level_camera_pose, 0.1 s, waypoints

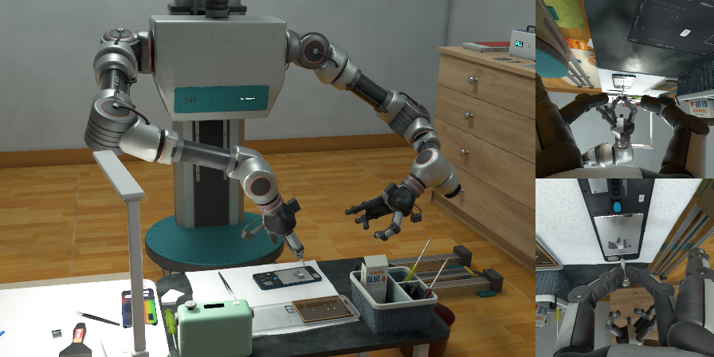R 83 671 1449, 42 87 25, -41 -7 91, 0, tips 0 -10 144, 23 87 141, 0 7 146, -23 87 141. L 271 652 1523, -67 69 -26, 36 0 -93, 39, tips 0 29 129, 23 -103 129, 0 -28 131, -23 -99 132. Camera 748, 1 32 95, 100 -2 0
R521668612542587525459493591000t500500500i500500500m500500500r500500500 L568663631433569474536500407039t500500500i500500500m500500500r500500500

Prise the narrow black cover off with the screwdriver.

R521668612541588525459493591000t500524485m500461472 L568663631433569473536499407040t500500501m500499500r500496496
